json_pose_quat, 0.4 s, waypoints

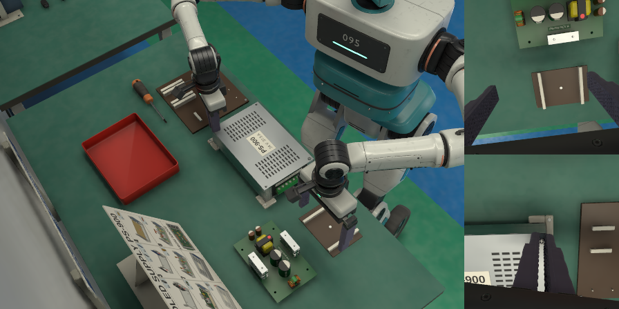R 414 -251 84, 0 0 -100, -43 -90 0, 8. L 519 192 168, 0 0 -100, -25 -97 0, 128. Base. Camera 1035 475 1267, -40 -43 -81, -65 75 -8
{"right": {"position": [0.414, -0.251, 0.084], "rotation": [0.002, -0.976, 0.218, 0.002], "gripper": 0.008}, "left": {"position": [0.519, 0.192, 0.168], "rotation": [0.002, 0.992, -0.128, 0.000], "gripper": 0.128}, "base": [0.000, 0.000, 0.000]}

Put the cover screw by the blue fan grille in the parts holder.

{"right": {"position": [0.414, -0.251, 0.086], "rotation": [0.002, -0.988, -0.156, 0.003], "gripper": 0.000}, "left": {"position": [0.519, 0.191, 0.168]}}
